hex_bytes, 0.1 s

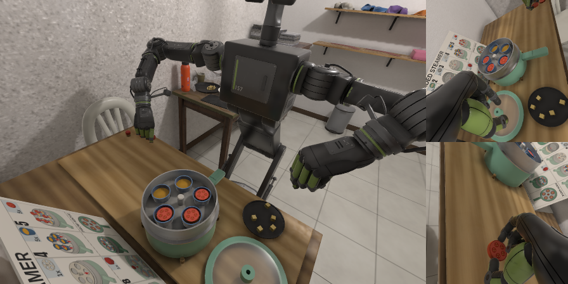R -225 496 672, 0 100 0, 29 0 -96, 17, tips 17 23 106, 17 68 107, 6 44 68, -10 41 60, -21 41 54. L 226 310 287, -1 100 -1, 99 1 -12, 9, tips 15 -29 124, 15 -64 125, 6 -43 75, -10 -40 66, -21 -39 59. Base. Camera 1378, 5 59 81, 100 -8 0

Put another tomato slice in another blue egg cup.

8198FF7887FB7FC87FD85800800800800800800800800800800800800800800800800800800800800800E80800800800800800800800800800800800800800800800800800800
